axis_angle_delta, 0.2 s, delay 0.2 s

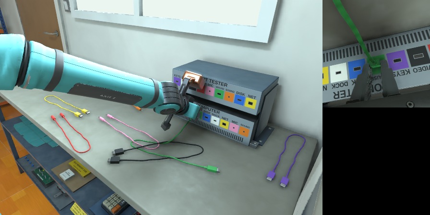R 735 -128 64, 81 0 -58, 0 100 0, 16. Base. Camera 98 -491 465, 68 57 -46, 65 -76 1

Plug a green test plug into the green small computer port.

position: -0.1 0.0 0.1; rotation: -0.11 -0.47 0.88 0.1; gripper: 3.1
base: 0.0 0.0 0.0
